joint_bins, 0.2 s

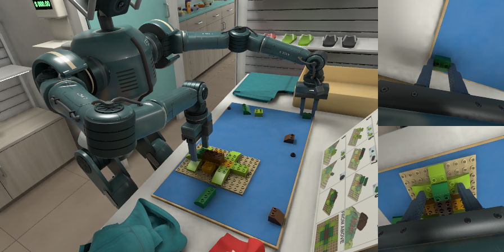R joints 91 22 -101 116 -94 79 95, 345 -29 55, 0 1 -100, 1 100 1, 64. L joints 88 36 -105 43 -79 77 -77, 608 386 33, 1 -1 -100, -99 -13 -1, 30. Torso joints 342. Base. Camera 667 -559 543, -47 70 -53, 86 51 -9

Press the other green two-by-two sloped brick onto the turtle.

128 128 128 128 128 128 128 169 128 128 128 128 128 128 128 1 128 128 128 128
